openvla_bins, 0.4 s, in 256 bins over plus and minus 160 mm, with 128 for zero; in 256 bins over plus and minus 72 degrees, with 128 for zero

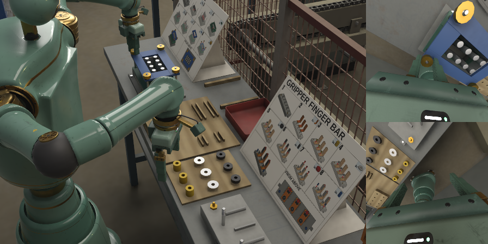R -36 100 1220, 2 80 61, -26 59 -77, 110. L -195 -286 1890, 3 80 60, 65 44 -62, 29. Base. Camera 1041, -2 -79 -61

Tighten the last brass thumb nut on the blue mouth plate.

128 128 128 128 128 128 255 128 128 128 131 197 180 47 128 128 128
